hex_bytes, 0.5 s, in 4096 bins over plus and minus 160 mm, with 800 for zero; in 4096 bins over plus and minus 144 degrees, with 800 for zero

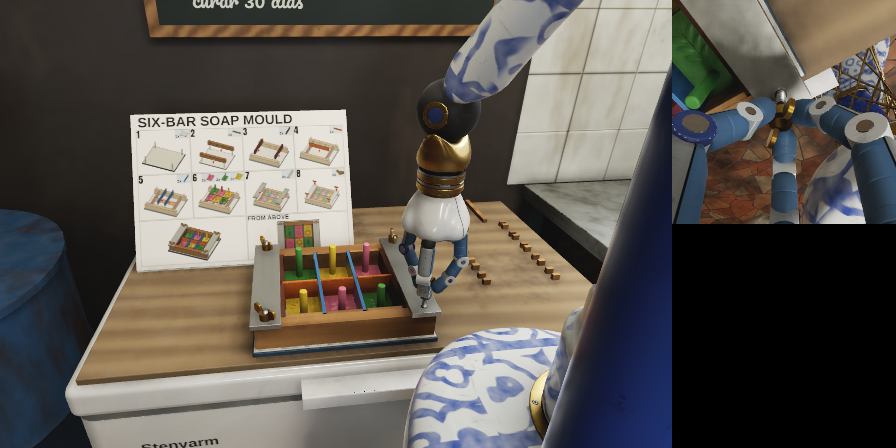R 136 372 528, 1 100 0, 61 -1 -79, 13, tips 0 -15 147, 11 6 147, -13 8 146. Base. Camera 1336, 0 46 89, 100 -1 0

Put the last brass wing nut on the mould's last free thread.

8317F0869829805800FFF800800800800800800800800800800800800
